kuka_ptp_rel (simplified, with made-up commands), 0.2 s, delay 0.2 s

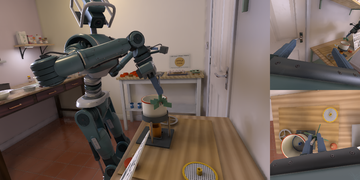R joints 30 80 -20 122 -106 84 34, 428 -374 282, 40 1 -92, 3 -100 1, 13. L joints -25 42 59 124 123 -66 129, 348 367 415, 72 -70 -7, -70 -71 -12, 110. Torso joints 473. Base. Camera 450 -964 454, -19 94 -27, 98 17 -9

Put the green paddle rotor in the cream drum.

R: PTP_REL {A1 3.63, A2 -5.00, A3 -2.36, A4 4.60, A5 -0.67, A6 3.88, A7 1.47}
R: GRIP(0.0)
